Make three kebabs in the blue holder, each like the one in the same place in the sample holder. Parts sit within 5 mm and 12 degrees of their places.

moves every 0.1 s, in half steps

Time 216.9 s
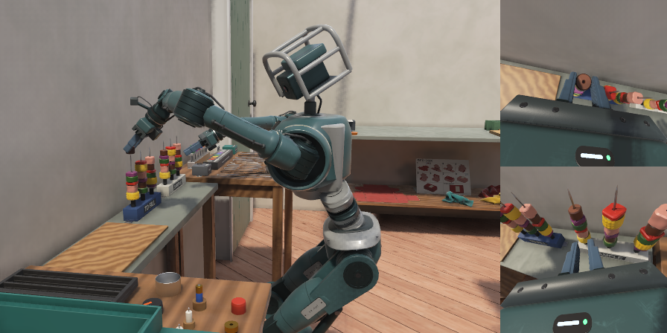C513 R435584693416550480478501597016e549559736 L400568612433573514519499598028e463527534

L500534500
L500542500
L502548500e494512499
L502550500
L502542500
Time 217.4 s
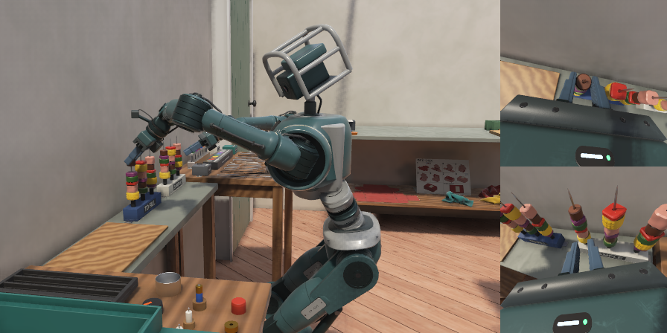C513 R435584693416550480478501597016e549559736 L400579613433573514519499598028e461530534

L500528500
L498512500
L500504500
hold
hold
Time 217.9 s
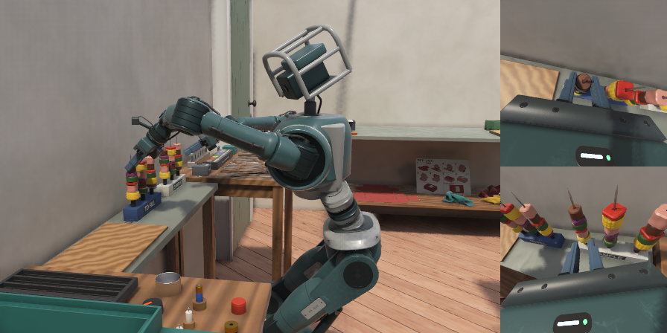C513 R435584693416550480478501597016e549559736 L400583612433573514519499598028e460532534

L500500500500500500520
hold
hold
hold
L504500500
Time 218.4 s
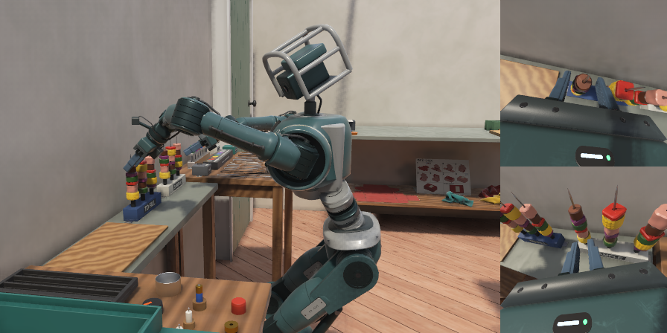C513 R435584693416550480478501597016e549559736 L400583612433573514519499598048e460532534

L524496497
L547492489
L563488478
L568488465
L553486439e527484436
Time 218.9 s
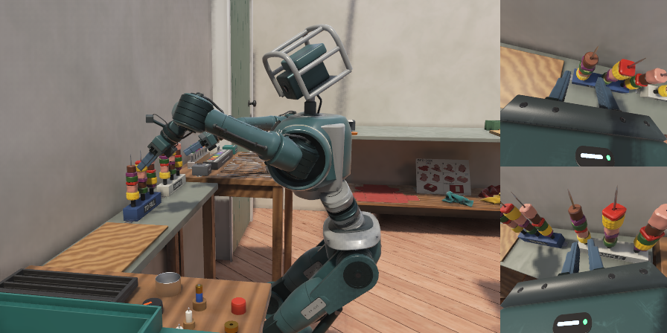C513 R435584693416550480478501597016e549559736 L414581607433573514520499598048e463529527

L531484417e535490419
L516484401e542500406
L513484399
L509486414
L505490432
